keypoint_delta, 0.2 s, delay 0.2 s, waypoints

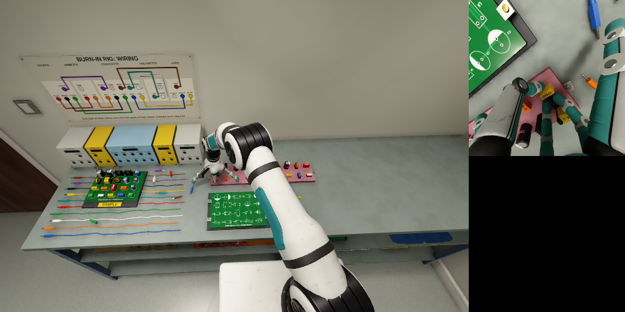R -96 881 628, 1 100 0, -4 0 100, 23, tips 0 -19 147, 113 -37 129, 12 16 147, -12 16 147, -113 -37 129. Base. Camera 921, 0 75 66, 100 0 0

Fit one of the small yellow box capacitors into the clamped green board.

R500507500500500513501499486t500509500i500500500m496494500r505494500l500500500 B500500500
